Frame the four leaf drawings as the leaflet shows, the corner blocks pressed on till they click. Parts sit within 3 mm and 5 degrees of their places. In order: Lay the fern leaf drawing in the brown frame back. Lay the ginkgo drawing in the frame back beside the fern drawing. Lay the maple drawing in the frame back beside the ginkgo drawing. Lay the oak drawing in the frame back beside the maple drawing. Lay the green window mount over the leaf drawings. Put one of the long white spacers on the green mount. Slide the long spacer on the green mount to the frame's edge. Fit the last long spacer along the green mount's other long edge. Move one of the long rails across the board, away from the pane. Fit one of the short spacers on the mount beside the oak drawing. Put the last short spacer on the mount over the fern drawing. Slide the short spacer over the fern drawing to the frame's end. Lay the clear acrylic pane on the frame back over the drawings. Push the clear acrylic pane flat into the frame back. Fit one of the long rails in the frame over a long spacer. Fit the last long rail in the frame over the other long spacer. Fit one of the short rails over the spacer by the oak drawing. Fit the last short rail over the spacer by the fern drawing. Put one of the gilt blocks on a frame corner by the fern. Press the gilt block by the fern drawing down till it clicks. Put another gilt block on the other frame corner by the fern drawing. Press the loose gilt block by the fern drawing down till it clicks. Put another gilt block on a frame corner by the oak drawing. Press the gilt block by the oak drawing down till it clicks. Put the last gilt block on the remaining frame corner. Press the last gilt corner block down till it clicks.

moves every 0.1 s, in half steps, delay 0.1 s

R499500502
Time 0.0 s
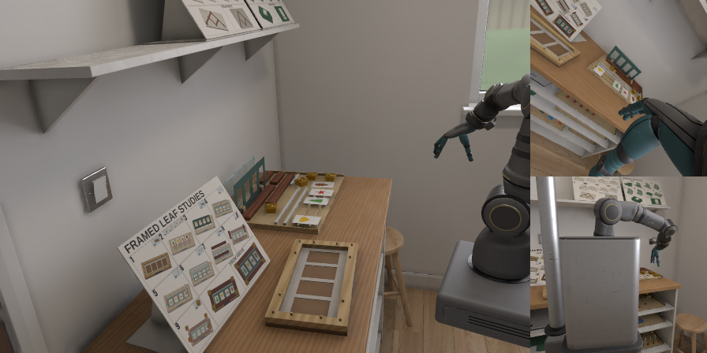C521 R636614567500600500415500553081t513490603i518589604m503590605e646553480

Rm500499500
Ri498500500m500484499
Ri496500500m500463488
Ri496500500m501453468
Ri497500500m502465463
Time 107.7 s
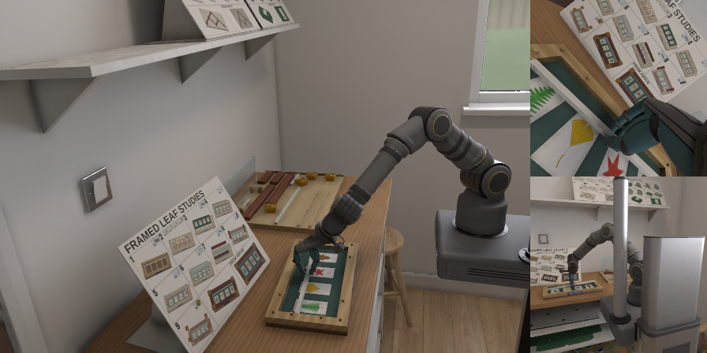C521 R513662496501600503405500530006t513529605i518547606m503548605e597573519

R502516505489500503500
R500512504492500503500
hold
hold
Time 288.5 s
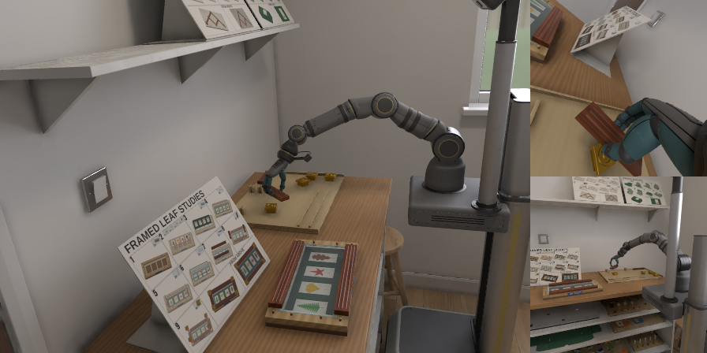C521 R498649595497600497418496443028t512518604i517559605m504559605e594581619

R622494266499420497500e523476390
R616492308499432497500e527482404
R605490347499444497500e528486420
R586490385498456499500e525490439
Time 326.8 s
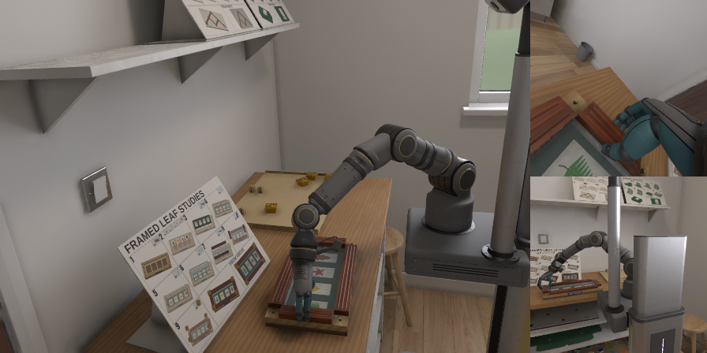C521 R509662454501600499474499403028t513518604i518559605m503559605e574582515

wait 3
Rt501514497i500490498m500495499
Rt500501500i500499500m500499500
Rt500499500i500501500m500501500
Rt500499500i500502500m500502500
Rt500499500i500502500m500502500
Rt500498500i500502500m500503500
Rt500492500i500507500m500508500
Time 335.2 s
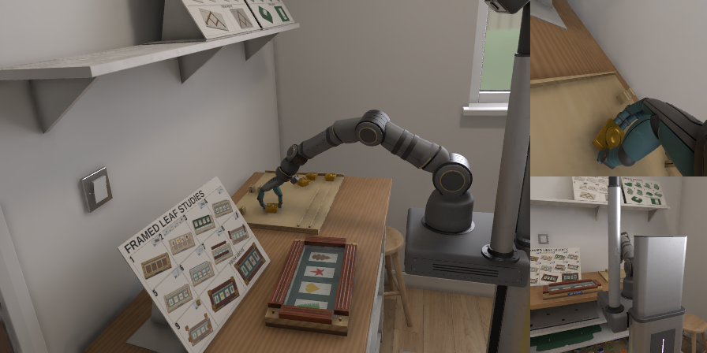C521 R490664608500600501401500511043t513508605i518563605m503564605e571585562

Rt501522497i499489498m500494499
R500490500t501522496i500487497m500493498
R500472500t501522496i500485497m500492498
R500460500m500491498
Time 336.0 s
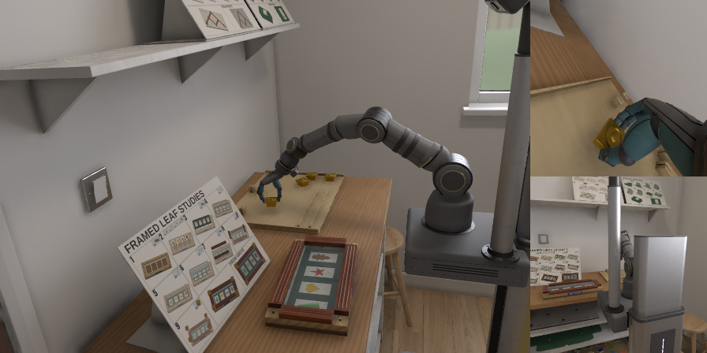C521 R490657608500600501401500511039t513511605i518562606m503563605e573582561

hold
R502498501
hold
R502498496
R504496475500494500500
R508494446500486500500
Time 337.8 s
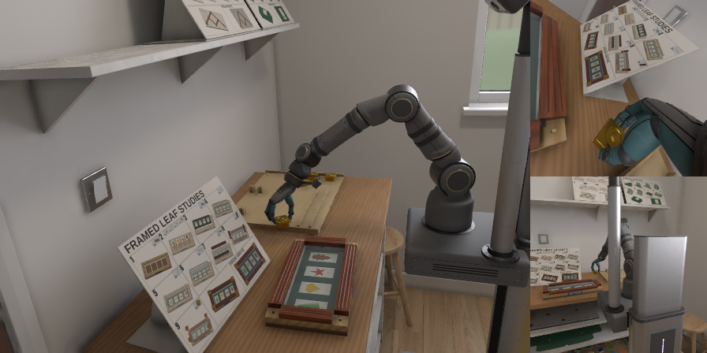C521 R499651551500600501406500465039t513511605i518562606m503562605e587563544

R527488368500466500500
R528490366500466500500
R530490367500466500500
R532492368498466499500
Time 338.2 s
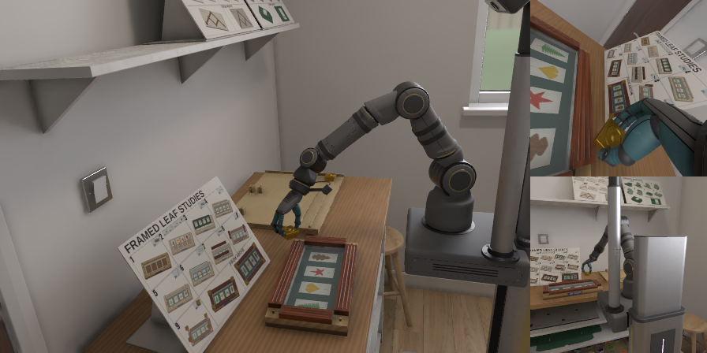C521 R504649528499600501415500447039t513511605i518562606m503562605e591561539

R533492369498466499500
R536494368498464499500
R538496369498464499500
R540496370498464499500
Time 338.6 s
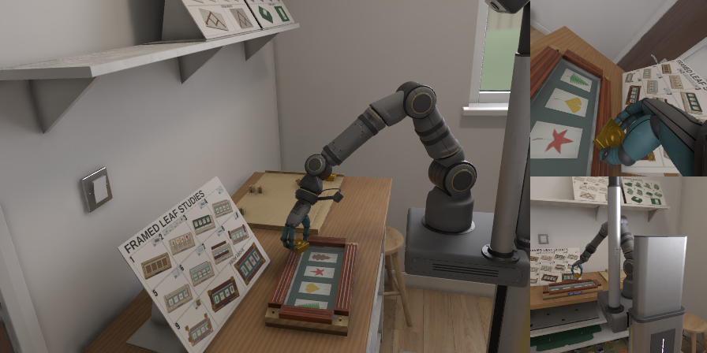C521 R509648506499600500427500432039t513511605i518562606m503562605e593560535

R540496370500464500500e497506462
R541496371500464500500e496510460
R541500371500464500500
R543500372498464499500
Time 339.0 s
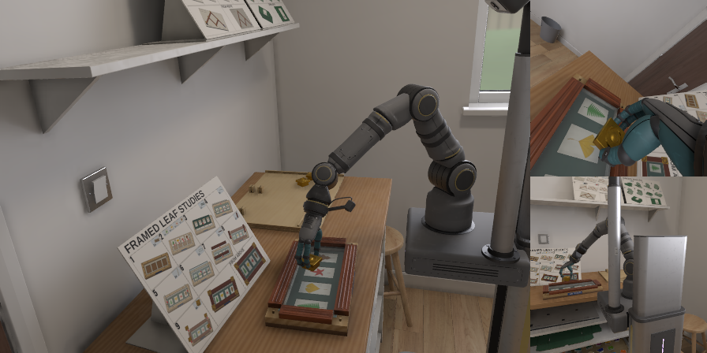C521 R516647484500600501443500418039t513511605i518562606m503562605e592561529

R543498372498464499500
R542500373498464499500
R540506379500466500500
R536516390500470500500t503522496m501492498
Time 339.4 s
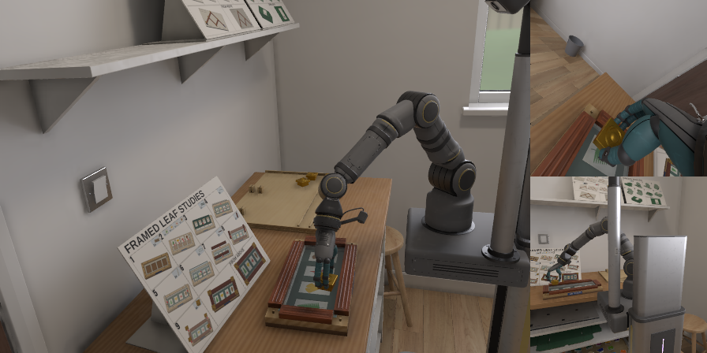C521 R523647462500600500461500408039t513511605i518562606m503562605e590564523

R525530425497478501500
R515540463497488501500
R505532489
hold
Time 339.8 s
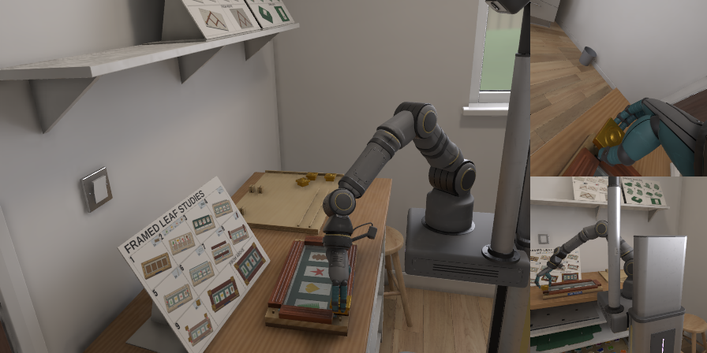C521 R528652447500600500475500403039t514511605i518562606m504562605e586569517

hold
hold
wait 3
Rt500522496
hold
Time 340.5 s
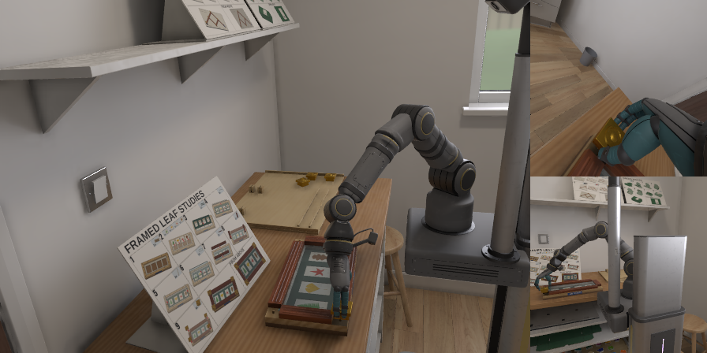C521 R528654447500600500475500403039t514511605i518562606m504562605e586570516

hold
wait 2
R498498504
hold
hold
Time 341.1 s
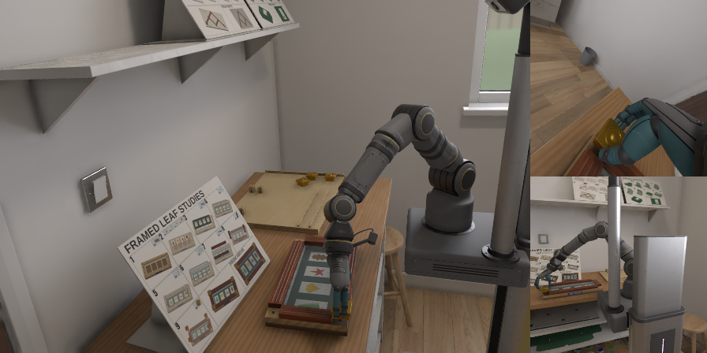C521 R528654447500600500475500403039t513511605i518562606m504562605e586570516

hold
R500500504
R499502506
R499508506
R499512506
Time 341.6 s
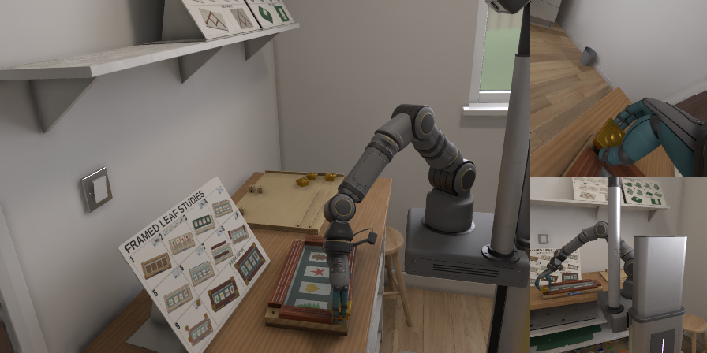C521 R528654447500600500475500403039t513511605i518562606m504562605e585570517

R498512504t502522496
R497508505
R497504505
R498502508
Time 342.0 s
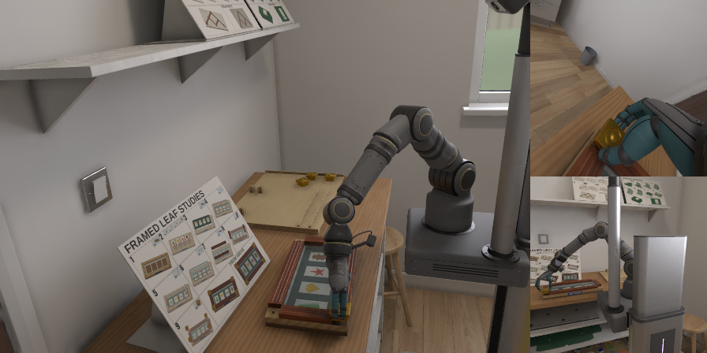C521 R527656448500600500475500403039t513511605i518562606m504562605e585571517

R498500508
R499502506
R498504504
R498508504
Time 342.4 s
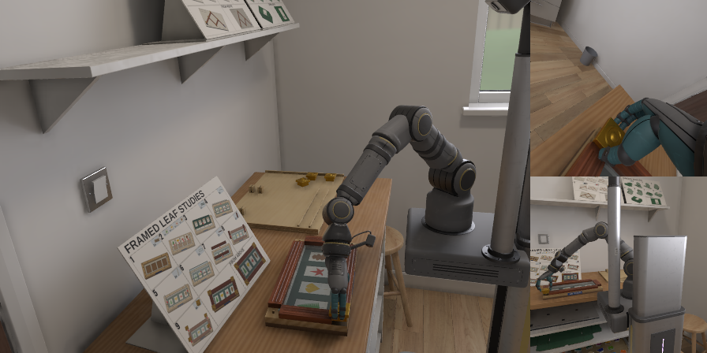C521 R527657448500600500476500403039t513511605i518562606m504563605e584571517

R498510504
R500510504
R500508504
hold
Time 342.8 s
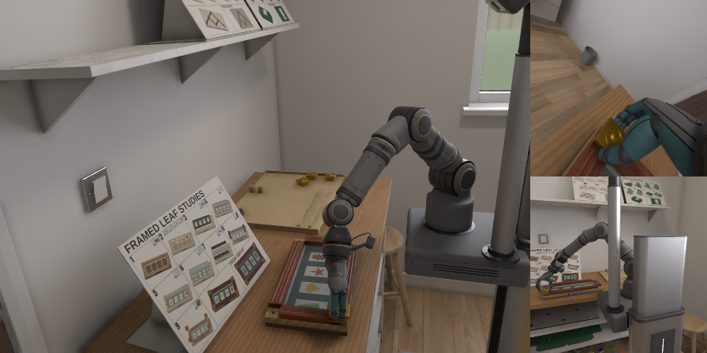C521 R527658448500600499476499403039t513511605i518562606m504562605e584571517

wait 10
R500504504
R500494504
R500482504
R500480504
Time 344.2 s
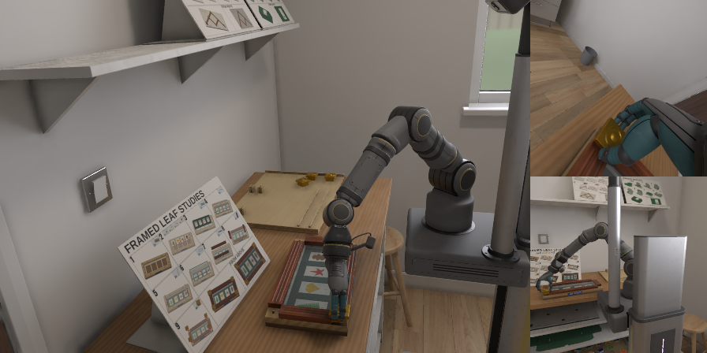C521 R527658448500600500475499403039t513511605i518562606m504563605e584571517

hold
hold
Rt503522495
hold
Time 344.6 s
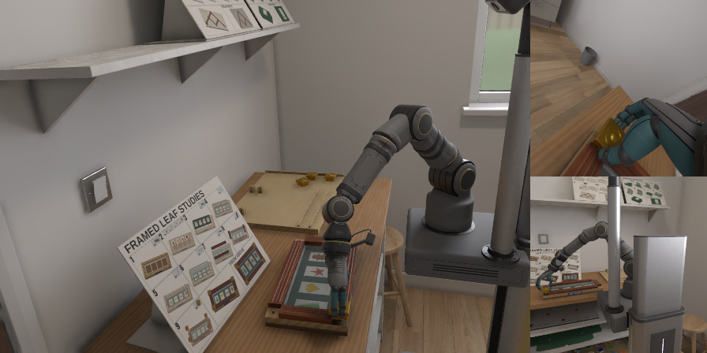C521 R527656448500600500475500403039t513511605i518562606m504563605e585570517

hold
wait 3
R501494498
R503492495
R503496495
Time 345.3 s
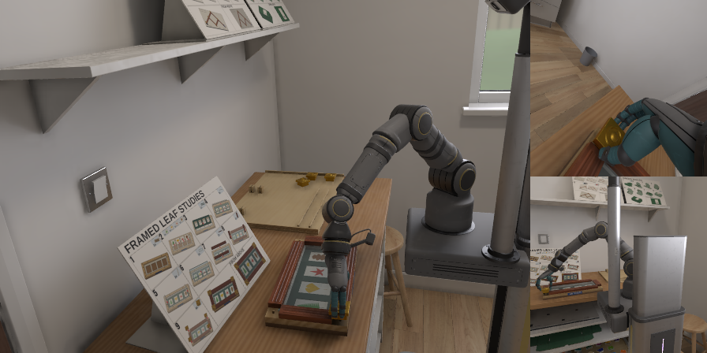C521 R527655448500600500475500403039t513512604i518563606m504563605e585570517

R504504497
R502510501
R500508504
R496504507
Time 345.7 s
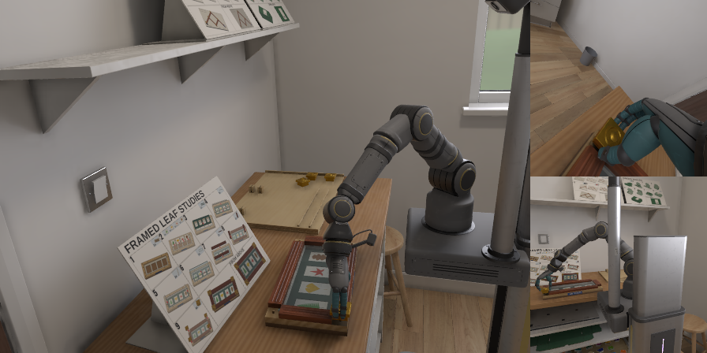C521 R528656448500600500475500403039t514512604i518563606m504563605e585570517

R495502509
hold
R497502505
R500506504
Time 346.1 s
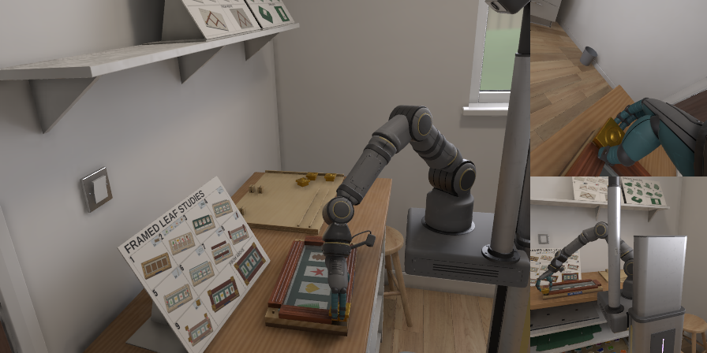C521 R527656448500600500475500403038t514512604i518563606m504563605e584571517

R500508504t500522496m500491497
R500510504
R498510504
R499508502
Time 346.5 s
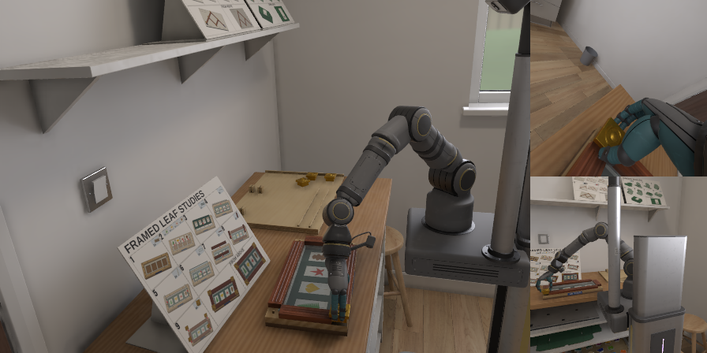C521 R527657448500600500476500403039t513512604i518563606m504563605e584571517

hold
hold
hold
hold
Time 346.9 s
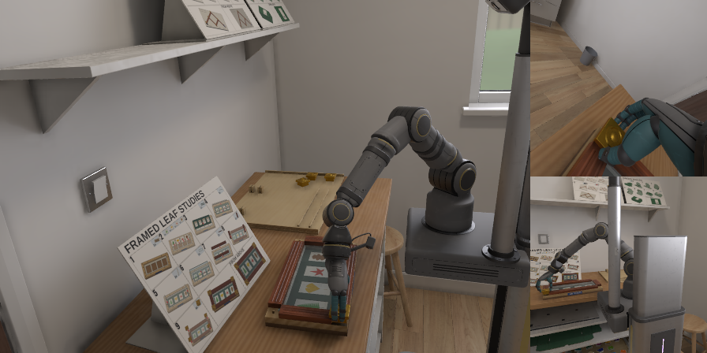C521 R527658448500600500475499403039t513511605i518562606m504562605e583571517

hold
hold
R500492504
R499480502
R499478502e513492493
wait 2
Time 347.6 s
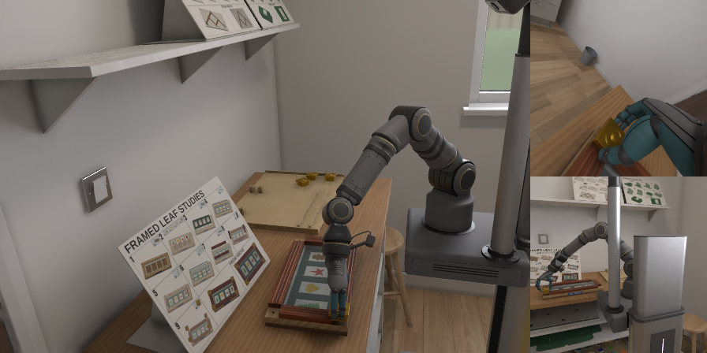C521 R527656448500600500475500403039t513511605i518562606m504562605e584571517

hold
hold
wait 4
R503496499
R505496496500498500500
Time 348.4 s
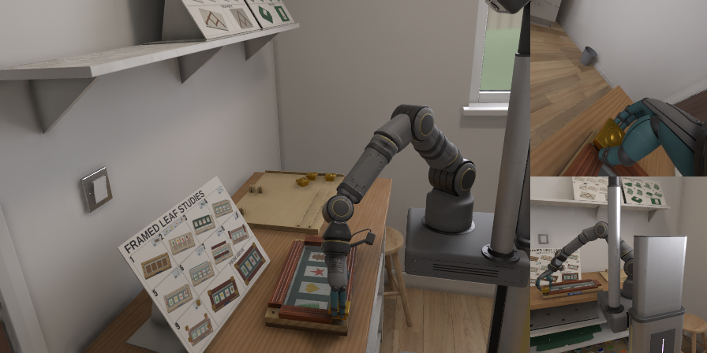C521 R527655448500600500475500403039t513511605i518562606m504562605e585570516

R505500496
R504508497
R501510503
R497508505
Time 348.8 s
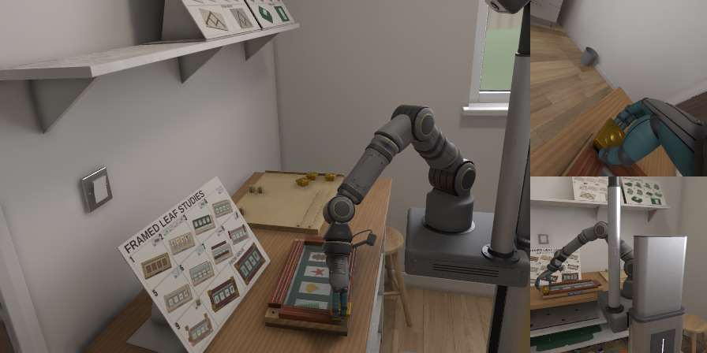C521 R528656447500600500476500403039t513511605i518562606m504562605e585570516

R496504507
R495502509
hold
R497502505
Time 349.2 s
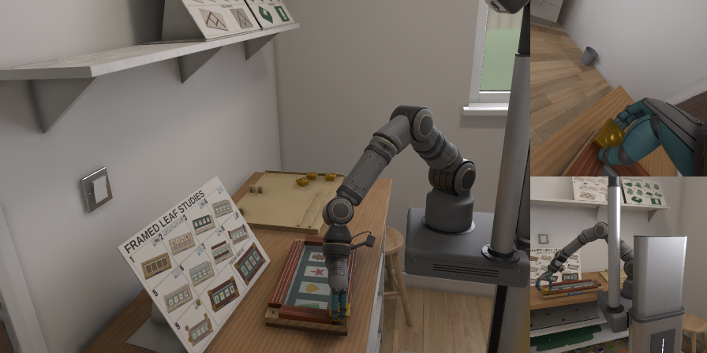C521 R527657448500600500476500403039t513511605i518562606m504562605e585571516

R499504502
R499508502
R499510502
R501510503
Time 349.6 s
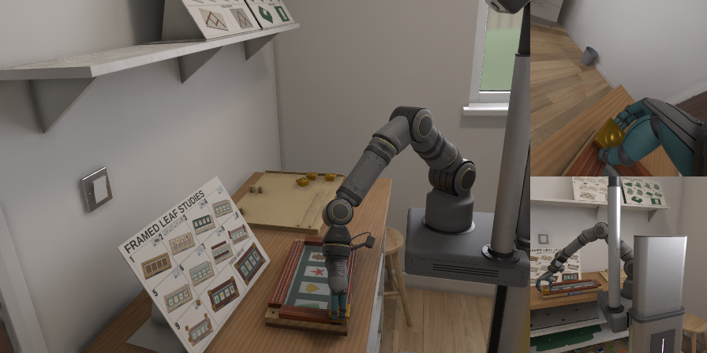C521 R527658448500600500476500403039t513511605i518562606m504562605e584571516

R501508503
hold
hold
hold
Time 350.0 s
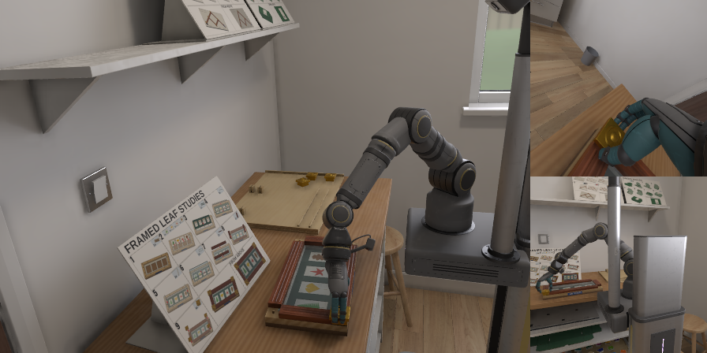C521 R527659448500600500476500403039t513511605i518562606m504562605e584572516

hold
hold
Rt503522495m499492497
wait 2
Rt500511499i500493499m500496499
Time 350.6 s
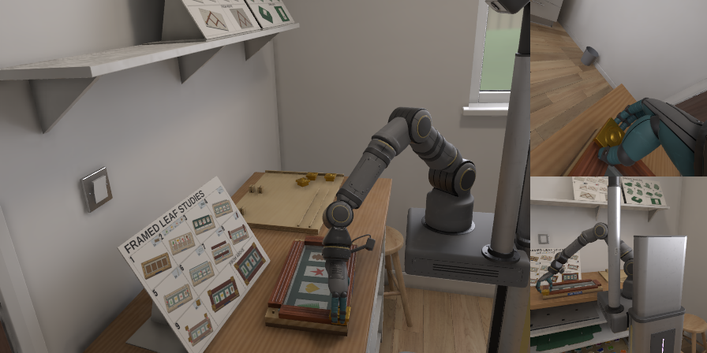C521 R527659448500600500476500403038t514512604i518563606m503562605e584572516

Rt499500500i500499500m501500500
Rt499499500i500501500m501501500
Rt499498500i500501500m501501500
Rt500498500i500502500m500502500
Rt500497500i500502500m500503500
Rt500496500i500508499m500507500
